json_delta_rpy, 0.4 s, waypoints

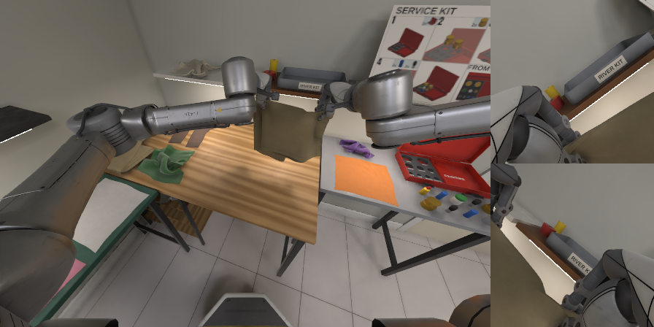R 639 -252 342, 43 1 -90, 90 0 43, 3, tips 16 37 135, 26 56 136, 7 57 138, -11 54 132. L 711 -71 344, 40 -16 -90, -84 33 -43, 3, tips 16 -38 135, 26 -57 137, 7 -57 137, -11 -54 132. Base. Head 0 45. Camera 138 -2 612, 70 0 -71, 0 -100 0

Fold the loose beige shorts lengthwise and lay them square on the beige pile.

{"right": {"position": {"x": 0.2, "y": -0.8, "z": 4.9}, "rotation": {"roll": 0.1, "pitch": -5.3, "yaw": -0.1}, "grip": 0.00, "thumb": {"thumb_x": 7.0, "thumb_y": 46.9, "thumb_z": -25.0}, "index": {"index_x": -9.2, "index_y": -28.4, "index_z": -15.2}, "middle": {"middle_x": -1.7, "middle_y": -18.6, "middle_z": -10.5}, "ring": {"ring_x": 0.2, "ring_y": -2.7, "ring_z": -1.1}}, "left": {"position": {"x": 0.1, "y": 1.0, "z": 4.5}, "rotation": {"roll": -3.4, "pitch": -10.7, "yaw": 2.6}, "grip": 0.00, "thumb": {"thumb_x": 7.0, "thumb_y": -47.1, "thumb_z": -25.2}, "index": {"index_x": -7.9, "index_y": 29.6, "index_z": -14.9}, "middle": {"middle_x": -2.5, "middle_y": 18.1, "middle_z": -10.2}, "ring": {"ring_x": 0.1, "ring_y": 2.0, "ring_z": -0.7}}, "base": {"forward": -0.1, "left": -0.1, "turn_left": 0.0}, "head": {"pan": 0.0, "tilt": 0.1}}
